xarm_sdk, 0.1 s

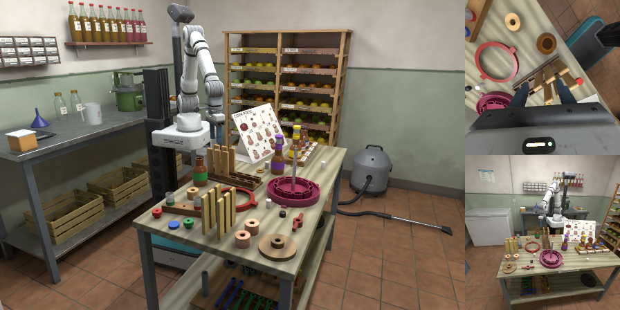R 379 -350 228, 0 1 -100, -74 67 0, 56. Base. Camera 895 -1570 647, -31 88 -35, 94 33 0
arm.set_servo_cartesian([378.6, -349.9, 227.8, 179.8, 0.3, -132.2])
arm.set_gripper_position(433)
base.move(0.0, 0.0, 0.0)

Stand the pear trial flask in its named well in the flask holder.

arm.set_servo_cartesian([337.8, -373.6, 202.8, 180.2, -0.1, -138.5])
base.move(0.2, 0.0, 0.0)
